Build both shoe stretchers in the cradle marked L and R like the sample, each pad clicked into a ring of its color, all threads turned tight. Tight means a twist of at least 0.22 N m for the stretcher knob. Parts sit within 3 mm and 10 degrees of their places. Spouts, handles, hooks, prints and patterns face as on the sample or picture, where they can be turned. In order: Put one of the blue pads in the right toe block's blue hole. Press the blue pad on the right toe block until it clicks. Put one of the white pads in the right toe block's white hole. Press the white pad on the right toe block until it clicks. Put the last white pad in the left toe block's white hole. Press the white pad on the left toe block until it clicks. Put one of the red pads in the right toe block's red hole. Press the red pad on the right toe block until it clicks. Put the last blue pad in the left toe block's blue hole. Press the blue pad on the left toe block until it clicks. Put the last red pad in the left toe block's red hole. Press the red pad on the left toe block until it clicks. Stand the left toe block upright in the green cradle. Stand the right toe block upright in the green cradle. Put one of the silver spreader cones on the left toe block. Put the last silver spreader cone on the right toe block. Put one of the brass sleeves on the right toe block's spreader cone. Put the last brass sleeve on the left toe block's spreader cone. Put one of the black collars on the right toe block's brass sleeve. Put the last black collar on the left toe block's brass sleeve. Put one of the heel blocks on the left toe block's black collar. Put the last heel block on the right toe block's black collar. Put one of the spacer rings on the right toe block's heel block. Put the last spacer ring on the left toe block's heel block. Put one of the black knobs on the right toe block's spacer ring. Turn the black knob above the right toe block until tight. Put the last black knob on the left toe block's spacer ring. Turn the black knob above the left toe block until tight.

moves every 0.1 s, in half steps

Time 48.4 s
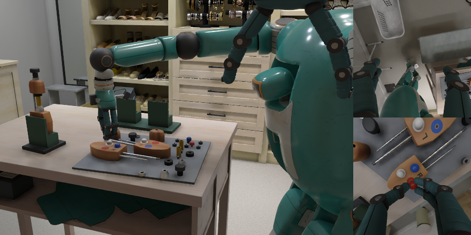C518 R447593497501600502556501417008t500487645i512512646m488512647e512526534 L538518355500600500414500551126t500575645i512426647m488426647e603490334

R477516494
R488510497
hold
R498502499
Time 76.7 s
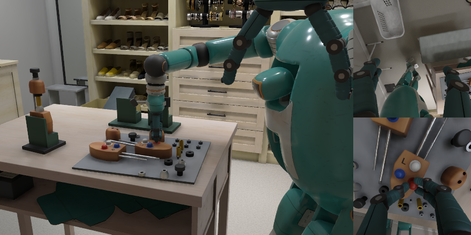C518 R486599507500600502493498600008t500487645i512511647m488512646e525538570 L538519355500600500414500551126t500575645i512426647m488426647e603490334

R500508500
R501508498
R501506498
hold
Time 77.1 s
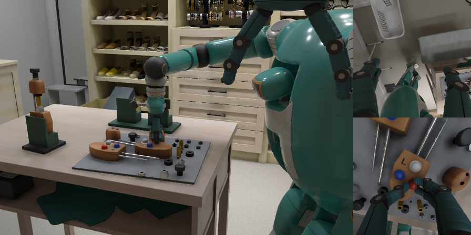C518 R486600507500600502493498600008t500487645i512511647m488512646e525539569 L538519355500600500414500551126t500575645i512426647m488426647e603490334

R500500500
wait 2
R500500500500498500500t500505498i500496499m500496499
R500500500500496500500t500501500i500499500m500499500
Rt500498500i500501500m500502500
R500498500t500497500i500503500m500503500
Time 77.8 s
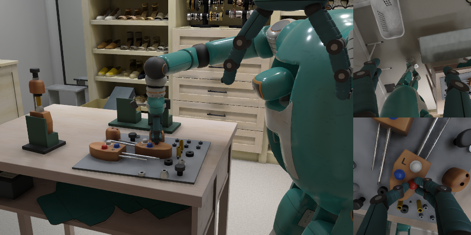C518 R486600507500600502491498600011t500485646i512512648m488513647e525539569 L538519355500600500414500551126t500575645i512426647m488426647e603490334

R500492500t500496499i500504499m500504499
R499484502500502500500t500496500i500507500m500505500
R498480506500504500500t500497500i500505500m500503500
R499482512i500503500
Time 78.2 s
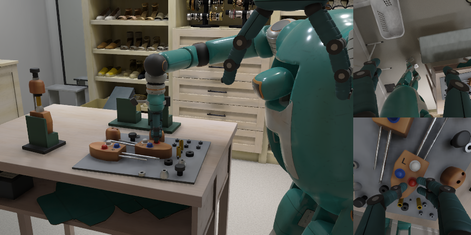C518 R486597508500600502492498600020t500481646i512518647m488518647e525537570 L538519355500600500414500551126t500575645i512426647m488426647e603490334

R499490518
R498498522
R499506518
R499510510
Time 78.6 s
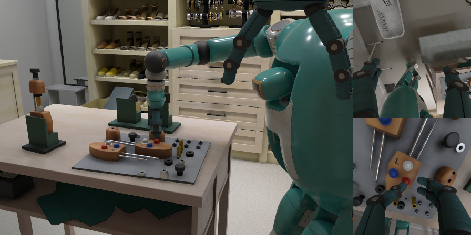C518 R486596512500600502493498600021t500480646i512519647m488518647e527537573 L538519355500600500414500551126t500575645i512426647m488426647e603490334

R499514502
R499516498
R501518498
R500524500502500499500
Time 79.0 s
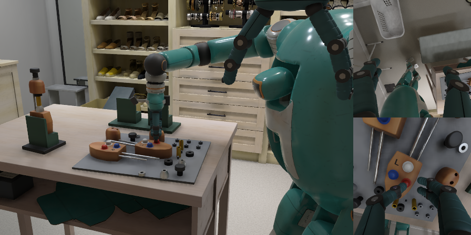C518 R486599512500600501493499600020t500481645i512519647m488518647e527538573 L538519355500600500414500551126t500575645i512426647m488426647e603490334

R498522499
R499524502
Rt500497502
Rt500495503
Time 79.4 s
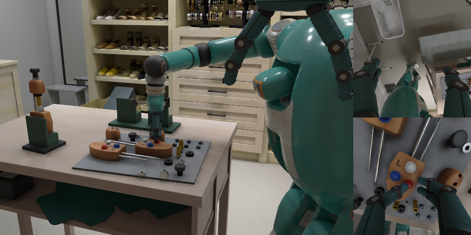C518 R486600511500600501492499600017t500484643i512519647m488518647e527538572 L538519355500600500414500551126t500575645i512426647m488426647e603490334

hold
Rt500494504
Rt500493504
R500524506t500492504
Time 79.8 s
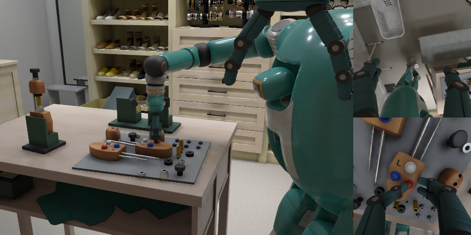C518 R486600511500600501492499600018t500484644i512519647m488518647e527539572 L538519355500600500414500551126t500575645i512426647m488426647e603490334

R499530504t500492504
R499532504t500491505
R501534504t500490505
hold
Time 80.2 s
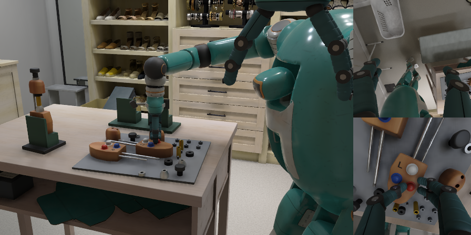C518 R486601510499600501492499600020t500481646i512518646m488518647e527539571 L538519355500600500414500551126t500575645i512426647m488426647e603490334

Rt500492503
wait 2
R501518504
R501508502
R502488501
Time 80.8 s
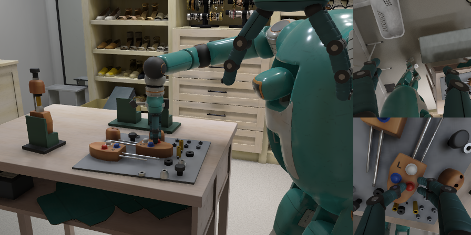C518 R486600511500600501493499600023t500478647i512519647m488518647e527539572 L537519355500600500414500551126t500575645i512426647m488426647e602490334

R501472498
R499464498t500501500e494476498
R501474498t500506498e496480499
R501490498t500506497
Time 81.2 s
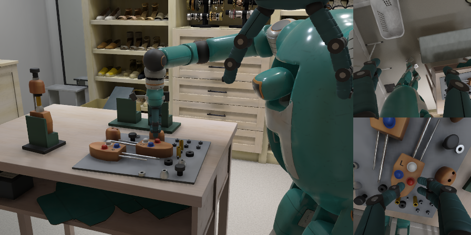C518 R486594510500600502493498600024t500477647i512519647m488518647e526535571 L538519355500600500414500551126t500575645i512426647m488426647e603490334

Rt500504498
Rt500502499
R500500500
Rt500497500i500504500m500505500
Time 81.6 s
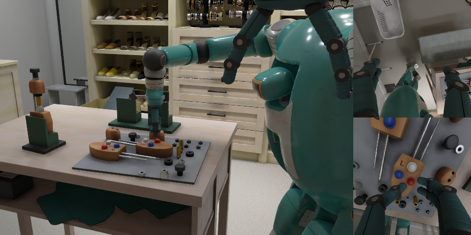C518 R485594510500600502493498600021t500480646i512519647m488518647e526535571 L538519355500600500414500551126t500575645i512426647m488426647e603490334

R500502500499502498500t500488500i500512500m500513500
R498502499498504493500t500480500i500520500m500521500
R497502497495508488500t500475500i500525500m500525500
R495502496494512484500t500478500i500522500m500522500
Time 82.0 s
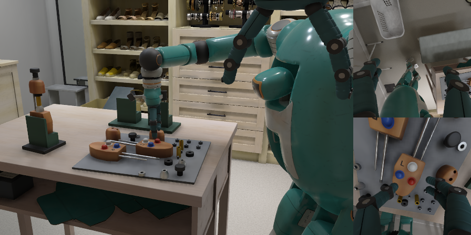C518 R485594510506600499497501600065t500458646i512540647m488541647e525536570 L538519355500600500414500551126t500575645i512426647m488426647e603490334

R493502496494516478500i500515499
R493502496492518475500
R493502496492518475500
R492502498495518474500i500501500
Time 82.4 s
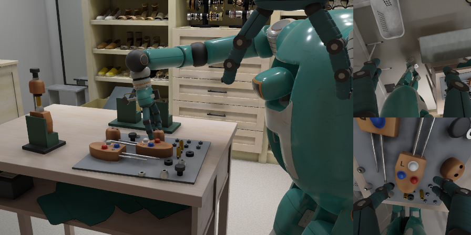C518 R484594509524597492512506599086t500448646i512551646m488550647e523537566 L538519355500600500414500551126t500575645i512426647m488426647e603490334

R491502495495518474500
R491504495495518474500
R493504496497518472500
R493502496497518472500
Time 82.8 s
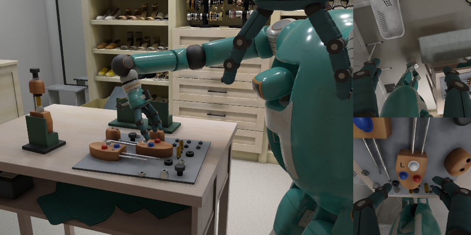C518 R483595508542589484527505596086t500448646i512551647m488550647e520539559 L538519355500600500414500551126t500575645i512426647m488426647e603490334

R493502496499516473500
R492502498499514475500
R494504498499510481500
R497502497499508487500e491492479
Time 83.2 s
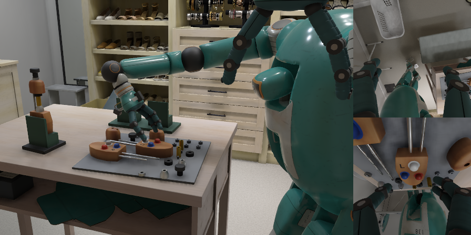C518 R482595507554581478536501593086t500448646i512551647m488550647e517540551 L538519355500600500414500551126t500575645i512426647m488426647e603490334

R499502498502504492500
R499500502501502496500
R500500500
hold
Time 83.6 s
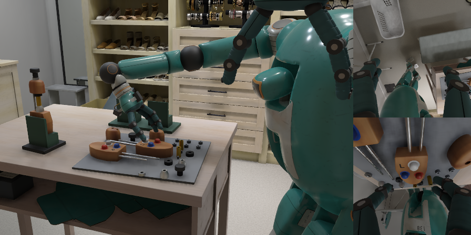C518 R482595507557579477538500592086t500448646i512551647m488550647e517539549 L538519355500600500414500551126t500575645i512426647m488426647e603490334

hold
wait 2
R499510502
R499522502
R500536500
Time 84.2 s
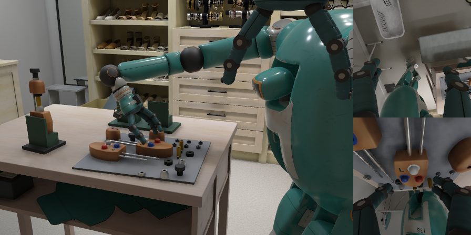C518 R482598507557579477538500592086t500448646i512551647m488550647e517540548 L538519355500600500414500551126t500575645i512426647m488426647e603490334

R498542499
R499540502
R500534500
R500524500
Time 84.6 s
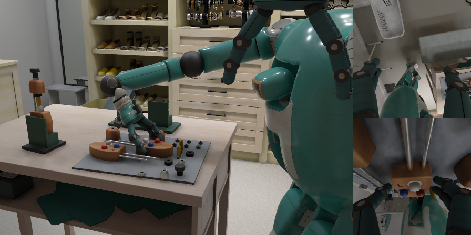C518 R482606507557579477538500592086t500448646i512551647m488550647e517543545 L538519355500600500414500551126t500575645i512426647m488426647e603490334

R500516500502500501500
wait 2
R500500500
hold
Rt500505500i500496500m500496500
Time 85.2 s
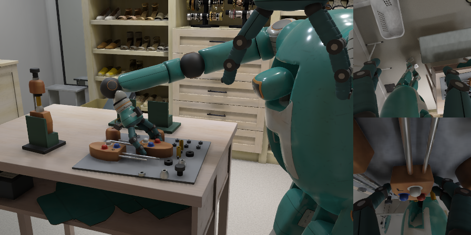C518 R482607507557579478538499592086t500448646i512551647m488550647e517544544 L538519355500600500414500551126t500575645i512426647m488426647e603490334

Ri500495500
Ri500495500m500496500
Ri500495500m500495500
Rt500501500i500495500m500495500
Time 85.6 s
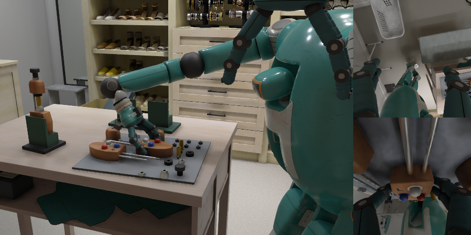C518 R482607507557579478538499592076t500452646i512545647m488545647e517544544 L538519355500600500414500551126t500575645i512426647m488426647e603490334

Rt500502500i500495500m500495500
Rt500503500i500495500m500495500
Ri500495500m500495500
Rt500499500i500499500m500500499
Rt500510499i500493499m500493499
Rt500521497i500485498m500485498
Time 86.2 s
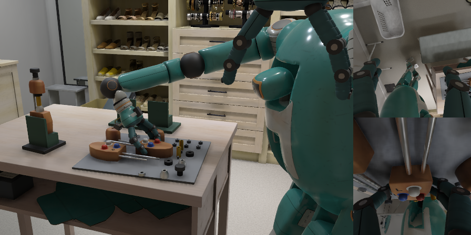C518 R482607507557579478538499592069t500455646i512541646m488541646e517544544 L538519355500600500414500551126t500575645i512426647m488426647e603490334

Rt500530494i500479496m500478497
Rt500528495i500479497
Rt500530494i500476496m500476496
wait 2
R500486500498500499500e496488505
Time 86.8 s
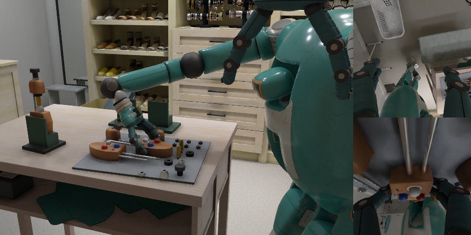C518 R482607507557579478538499592067t500456645i512540646m488540646e517544544 L538519355500600500414500551126t500575645i512426647m488426647e603490334

R500470500
R498448501
R500428506
R498410516e495452534
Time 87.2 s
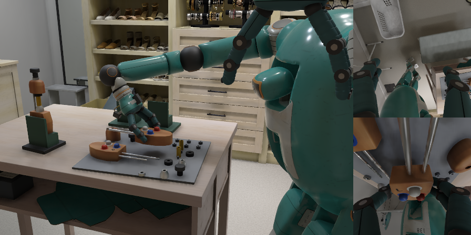C518 R481594508556579477538500592067t500456645i512540646m488540646e516539548 L537519355500600500414500551126t500575645i512426647m488426647e603490334

R496402524e495432534
R496406528e496422528
R497412526e498422522
R499436520e501442513
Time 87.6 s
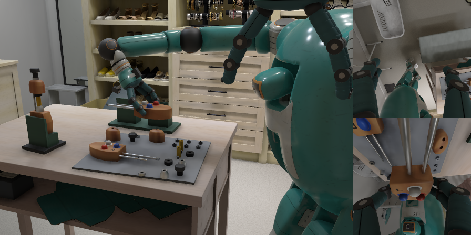C518 R480574514556579477539500592067t500456645i512540646m488540646e516523555 L538519355500600500414500551126t500575645i512426647m488426647e603490334

R498460514e500464506
R498480506e499480502
hold
hold
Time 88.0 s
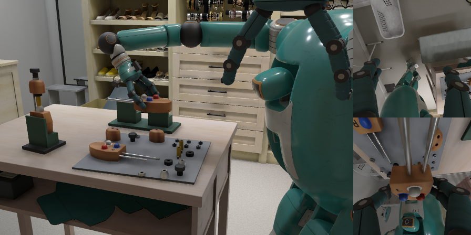C518 R480571515557579477539500592067t500456645i512540646m488540646e516518556 L537519355500600500414500551126t500575645i512426647m488426647e603490334

hold
R500498500 B500499500
B498494500
B497488500
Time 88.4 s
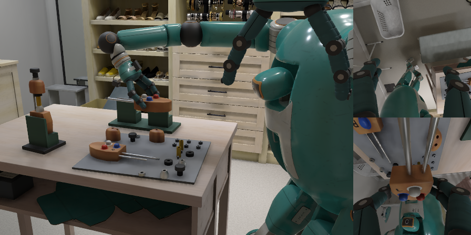C518 R480571516557579477538499592067t500456645i512540646m488540646e516518557 L538519356500600500414500551126t500575645i512426647m488426647e603490335

B495482500
B494476500
B493472500
B492469499
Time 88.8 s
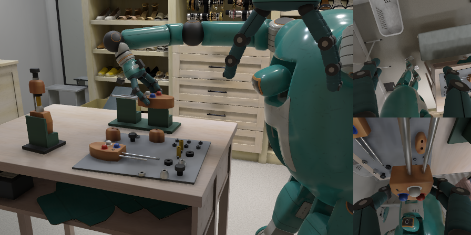C518 R482571528557579477539500592067t500456645i512540646m488540646e518518567 L540519368500600500414500551126t500575645i512426647m488426647e605490345

B491467499
B491466500
B491466500
B491467500
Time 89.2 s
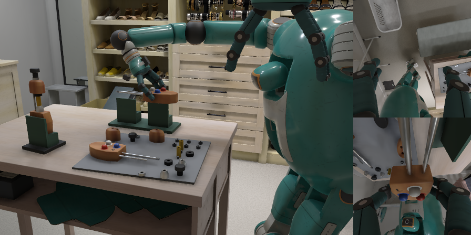C518 R485571541557579477539500592067t500456645i512540646m488540646e521518582 L542519381500600500414500552126t500575645i512426647m488426647e607490360

B492470500
B493474500
B494478499
B496483499
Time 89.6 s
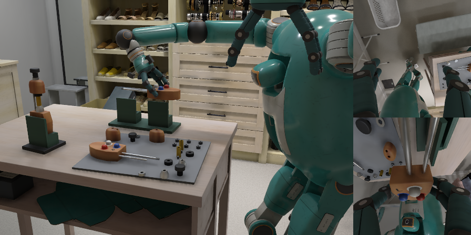C518 R488571555557579476539500592067t500456645i512540646m488540646e524518595 L545519395500600500414500552126t500575645i512426647m488426647e610490372

B497489500
hold
hold
hold
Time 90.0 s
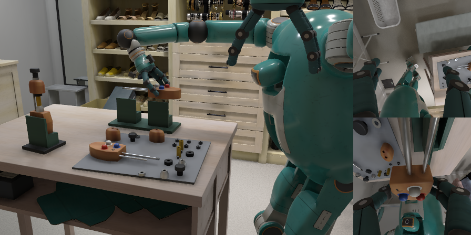C518 R488571556557579477539500592067t500456645i512540646m488540646e524518598 L545519396500600500414500552126t500575645i512426647m488426647e610490375

hold
hold
hold
hold
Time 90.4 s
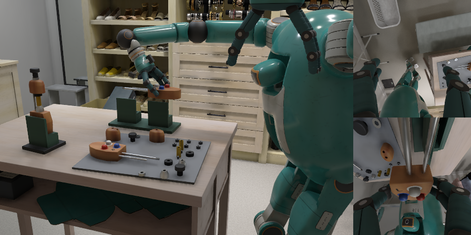C518 R488571557557579477539500592067t500456645i512540646m488540646e524518597 L545519397500600500414500552126t500575645i512426647m488426647e610490375

hold
R499498504495496505500
R500496508489492509500
R502492517480486519500
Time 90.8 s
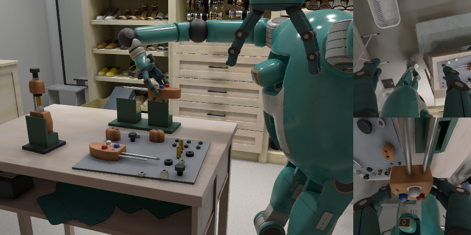C518 R488571557554580475536505593067t500456645i512540646m488540646e525517600 L545519396500600500414500552126t500575645i512426647m488426647e610490375

R502490521472480528500
R503486526466474534500
R503482526465470538500
R503480526466468542500
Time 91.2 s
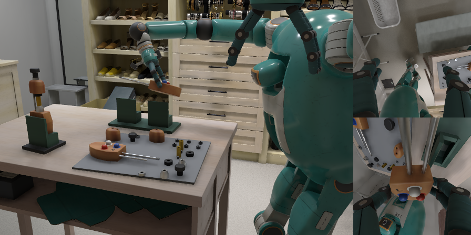C518 R488568563537585463508537593067t500456645i512540646m488540646e533517614 L545519396500600500414500552126t500575645i512426647m488426647e610490375

R503480528467468545500
R503482528469470545500
R502486530471468546500
R502490530474468549500e556496553
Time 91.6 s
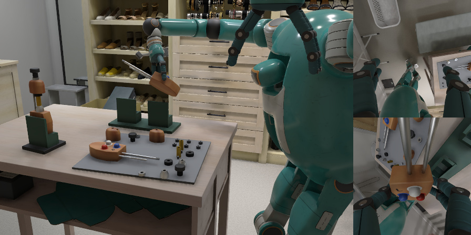C518 R488564569517585450470552580067t500456645i512540646m488540646e544517628 L545519396500600500414500552126t500575645i512426647m488426647e610490375

R502492532476468549500e557494549
R504498532477468552500
R504506532479470552500
R502510530481472553500
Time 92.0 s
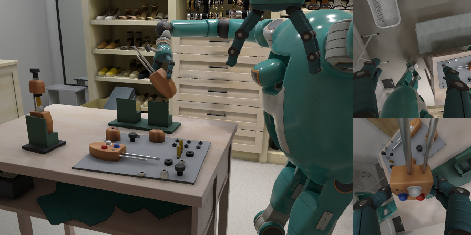C518 R489564575497579439433544560067t500456645i512540646m488540646e558516638 L545519396500600500414500552126t500575645i512426647m488426647e610490375

R501516527483472555500
R501520525487472556500
R502522523490474558500
R503524518492478554500e546504521
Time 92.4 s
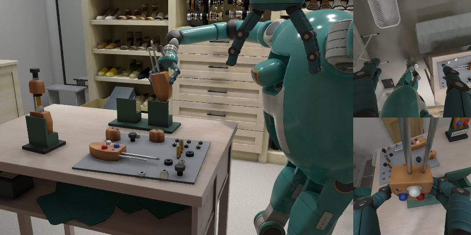C518 R489569580479568430410514541067t500456645i512540646m488540646e570518645 L545519396500600500414500552126t500575645i512426647m488426647e610490375

R503524513493482548500
R498528501496488528500
R496532493499496510500
R498528491
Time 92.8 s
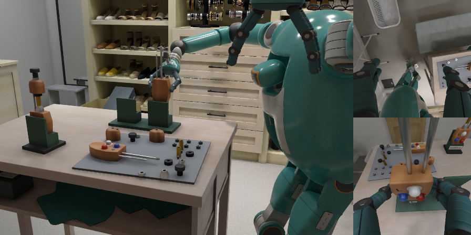C518 R488575580472562426406498534067t500456645i512540646m488540646e573522646 L545519396500600500414500552126t500575645i512426647m488426647e610491375

R500514494
hold
hold
R500500500
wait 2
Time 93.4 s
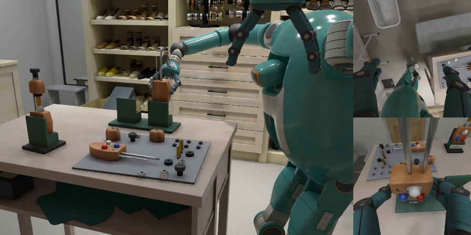C518 R488577579472562427406498534067t500456645i512540646m488540646e573523646 L545519396500600500414500552126t500575645i512426647m488426647e610491375

hold
R500500500
R499502498
R497504495
R495506495499498502500
R495508495
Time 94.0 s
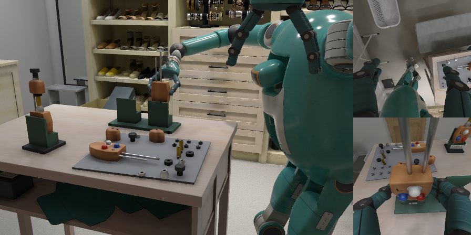C518 R488578579472562426406498533067t500456645i512540646m488540646e572525646 L545519396500600500414500552126t500575645i512426647m488426647e610491375

R498508493
R498508493
R497508495
R499508498
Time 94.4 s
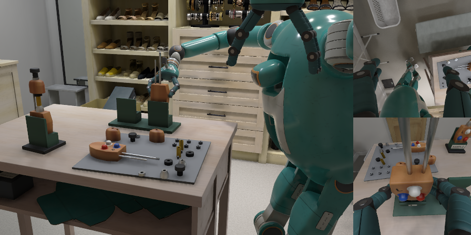C518 R487580577473561426406498533067t500456645i512540646m488540646e571526645 L545519396500600500414500552126t500575645i512426647m488426647e610491375

R501510498
R501510498
R500510500
R500510500
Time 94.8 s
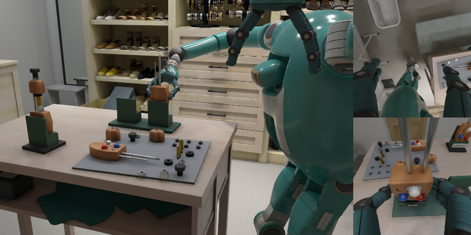C518 R487582577473562426406498533067t500456645i512540646m488540646e571528645 L545519396500600500414500552126t500575645i512426647m488426647e610491375

R500510500
R500510500
R500510500
R500510500
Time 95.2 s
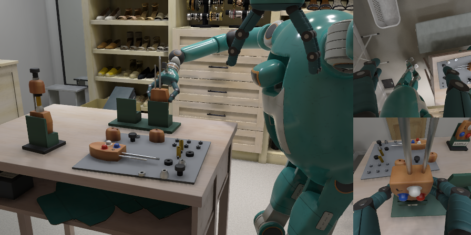C518 R487584577473562426406498533067t500456645i512540646m488540646e571529645 L545519396500600500414500552126t500575645i512426647m488426647e610491375

R500510500
R500510500
R500510500
R500510500
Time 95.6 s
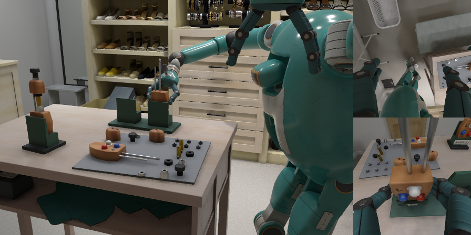C518 R487587577473562426406498533067t500456645i512540646m488540646e570531644 L545519396500600500414500552126t500575645i512426647m488426647e610491375

R500510500
R500510500
R500510500
R500510500
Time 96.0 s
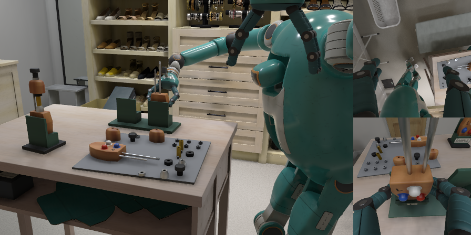C518 R487590577473562426406498533067t500456645i512540646m488540646e570533644 L545519396500600500414500552126t500575645i512426647m488426647e610491375

R500510500
R500512500
R500512500
R500508500
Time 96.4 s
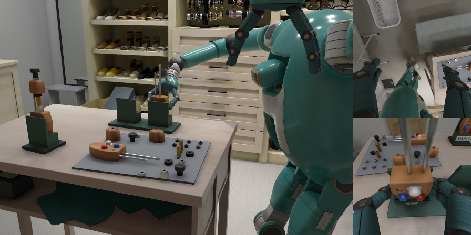C518 R487592577473562426406498533067t500456645i512540646m488540646e570534644 L545519396500600500414500552126t500575645i512426647m488426647e610491375

R500506500
hold
R500504500
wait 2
R500500500
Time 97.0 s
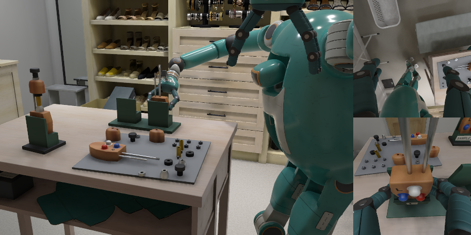C518 R487593577472561426406498533067t500456645i512540646m488540646e570535644 L545519396500600500414500552126t500575645i512426647m488426647e610491375

hold
hold
hold
R500500500
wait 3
R500502500501502498500t500521497i500483498m500483498
R500506500499502496500t500506500i500495500m500495500
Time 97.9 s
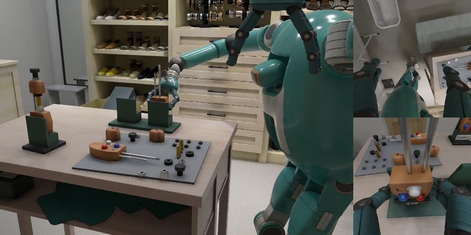C518 R487593577472562426406498534067t500456645i512540646m488540646e570534644 L545519396500600500414500552126t500575645i512426647m488426647e610491375

Rt500499500i500501500m500501500
R501504502t500498500i500502500m500502500
R503496505501500502500t500497500i500503500m500503500
R503482511501498504500t500496500i500505500m500505500
